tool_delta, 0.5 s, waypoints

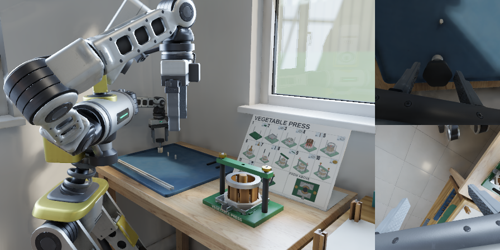R -21 131 638, 0 100 0, 11 0 99, 110. L -159 459 1659, 0 100 -1, -90 0 -43, 64. Base. Camera 535, 0 22 98, 100 2 0

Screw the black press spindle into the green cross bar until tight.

R500500500 L499500526 B500500500
